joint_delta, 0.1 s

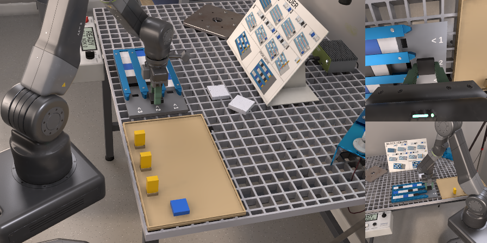R joints -16 37 103 0 39 43, 474 53 900, 0 0 -100, -44 -90 0, 39. Torso joints 482. Camera -274 -863 1771, 53 56 -63, 76 -65 6

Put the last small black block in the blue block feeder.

R498510501500489502490
